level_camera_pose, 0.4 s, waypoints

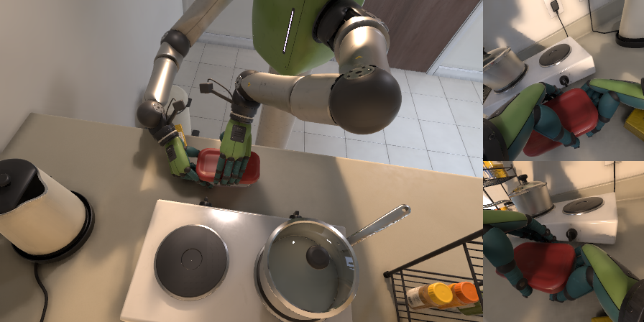R -40 704 420, 78 63 -1, -2 1 -100, 46, tips 15 4 126, 15 87 127, 6 44 66, -10 41 58, -21 40 53. L -8 659 420, -23 97 -4, 5 6 100, 94, tips 14 8 124, 21 -101 125, 4 -100 125, -13 -100 121, -29 -103 103. Camera 721, 6 83 55, 100 -7 0
R490676355578563499498501400046t500500500i500500500m500500500r500500500l500500500 L498665355477597496505506600094t500500500i500500500m500500500r500500500l500500500

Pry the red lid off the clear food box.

R490676355578563499498501400031t502539496i503463494m500501498r500501499l500501498 L498664355474596496505506600079t500456501i500528503m501514500r501509501l501503502
